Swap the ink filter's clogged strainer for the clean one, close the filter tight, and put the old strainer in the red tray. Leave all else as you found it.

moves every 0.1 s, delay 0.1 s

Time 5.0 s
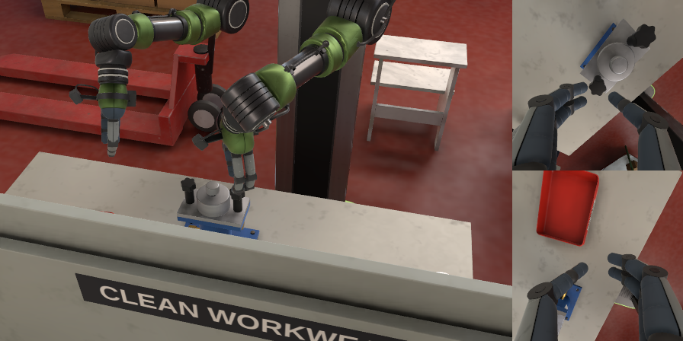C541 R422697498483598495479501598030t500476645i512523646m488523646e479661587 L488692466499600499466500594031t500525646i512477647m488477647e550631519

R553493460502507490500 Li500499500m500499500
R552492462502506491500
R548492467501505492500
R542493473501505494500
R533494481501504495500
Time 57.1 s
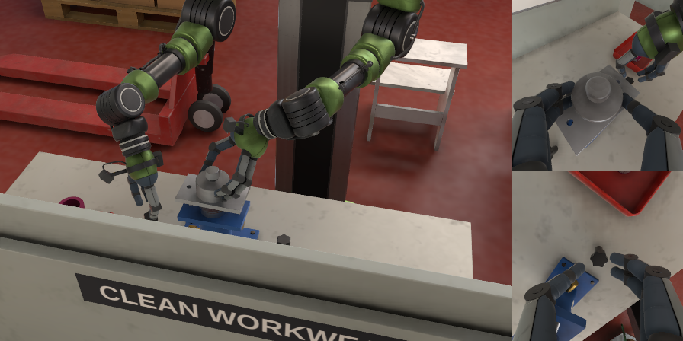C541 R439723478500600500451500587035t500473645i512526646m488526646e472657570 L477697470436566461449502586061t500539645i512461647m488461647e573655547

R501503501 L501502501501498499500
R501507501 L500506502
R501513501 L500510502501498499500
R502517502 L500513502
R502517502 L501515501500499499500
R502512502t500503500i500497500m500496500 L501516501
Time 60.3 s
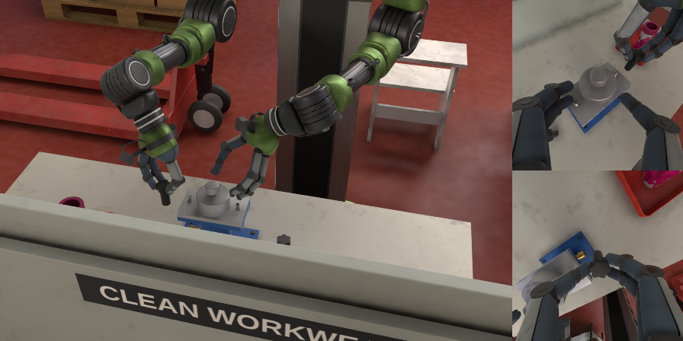C541 R451704476499600499423500563020t500483643i512519646m488520646e473657567 L484700475440569459445501584063t500539646i512460647m488459647e578658552

R525465495501477499500 L518499497509485499500t500489500i500512500m500512500
R523470495500477500500 L516504493510483498500t500497499i500502499m500502499
R521477496500477500500 L516506492511482498500t500486496i500511498m500511498
R517489497500477500500 L516506491511482498500t500498500i500502500m500502500
R513501498500479499500 L516506491511481498500t500487497i500510498m500510498
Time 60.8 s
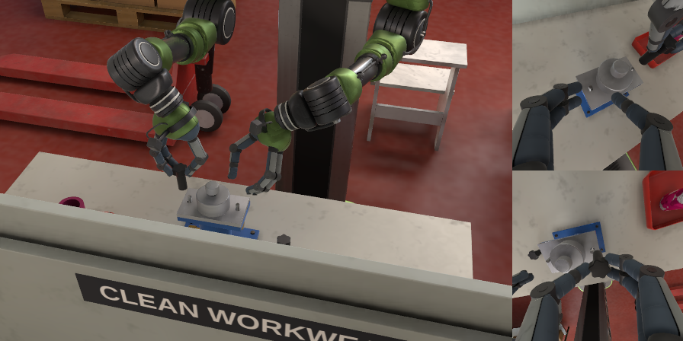C541 R461691473499600500406499533020t500483643i512519646m488519646e473654560 L492700473451576457428492569037t500526644i512472646m488472646e581659556

R509510500500482499500 L516506491511481498500t500503502i500501501m500501501
R505512501500487500500 L516506491511481498500t500503501
R502508501 L516505491511482498500i500498501
R501504501500497500500 L516505491511482498500
L515506492511482498500
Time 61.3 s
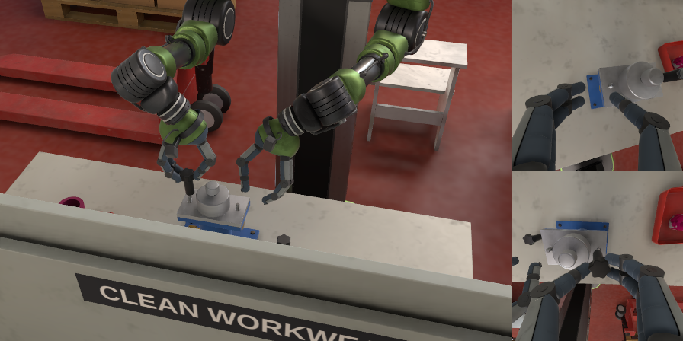C541 R464695473500600500401500512020t500483643i512519646m488519646e473653557 L499703468466585459411485544035t500526645i512474647m488474647e582659556

L515507492511481498500
L514508492511481498500
L514509492511481497500
L513510492512481497500
L512510492512481498500
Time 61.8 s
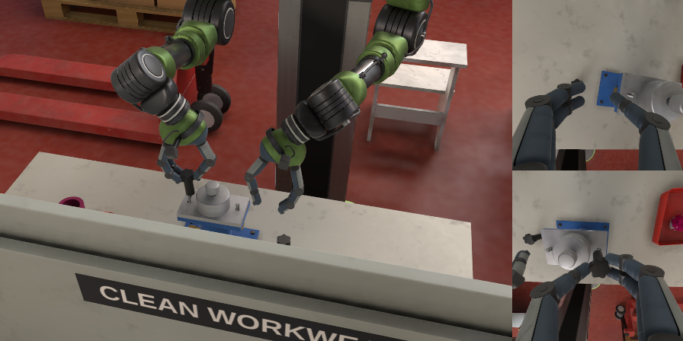C541 R464695473500600500401500511020t500483643i512519646m488519646e472653557 L506707464480592467402484514036t500527645i512474647m488474647e581658554

L510511494512481498500
L510512495511481498500
L508513495511480497500
L507514496511480497500
L506516496511481497500
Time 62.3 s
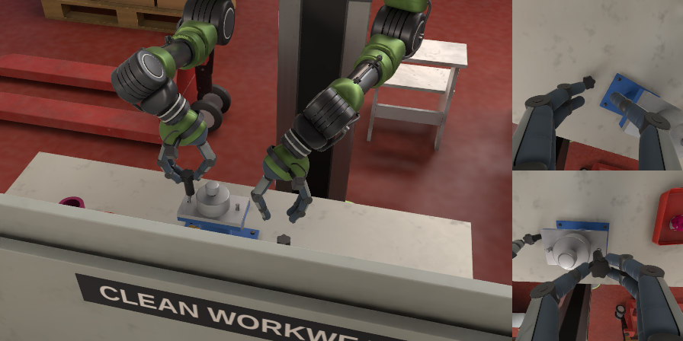C541 R464695473500600500401500512020t500483643i512519646m488519646e472653557 L510713461491598480402488482036t500527645i512474647m488474647e578657550

L505516497511481498500
L504517498511482498500
L503516499510483498500
Rt500524489m500474488 L502514499509486498500
L501510500506489499500
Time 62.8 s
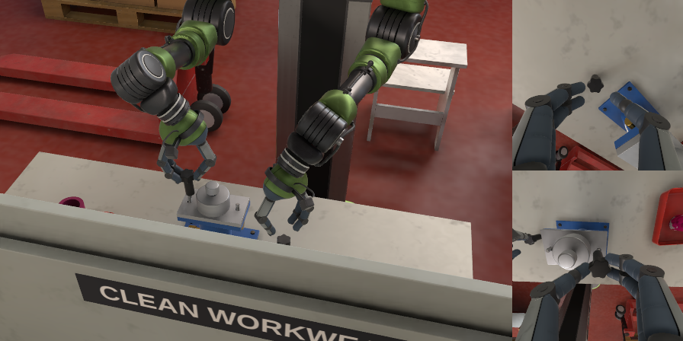C541 R464695473500600500401500512020t500483643i512519646m488519646e473653557 L512720460499600496411497455036t500527645i512474647m488474647e575655544

L501505500504493499500
L501502501
L501499501500499500500
hold
hold
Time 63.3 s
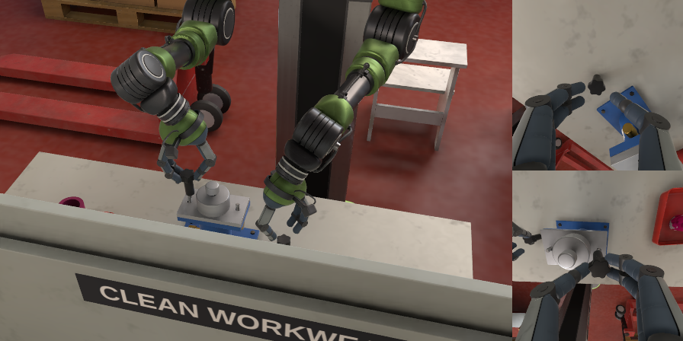C541 R464695473500600500401500512020t500482644i512519646m488519646e473653557 L512723460500600500415500448036t500527645i512474647m488474647e573653542

R500501501t500523490i500478490m500476489 L501503500
R499503501t500521491i500479491m500478490 L501507500
R499504501t500520492i500480492m500479491 L501514500
R499504501t500519493i500482493m500480492 L501518500
R500504501t500518493m500481492 L501517501
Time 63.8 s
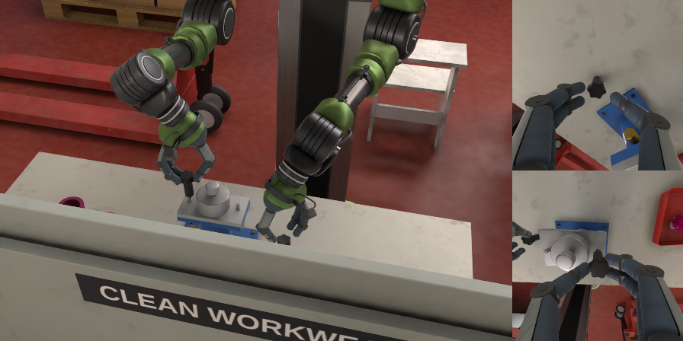C541 R463696473500600500401500511020t500481644i512518646m488519646e472653557 L512726460500600500415500448036t500527645i512474647m488474647e573653541

R500503501i500483493 L501512501t500496500i500504500m500505500
R500502500t500518493i500484494m500482493 L501507501t500495500i500505500
Lt500495500i500505500m500506500
R501500500 Lt500495500i500505500m500506500
R502499501 Lt500499500i500501500m500501500
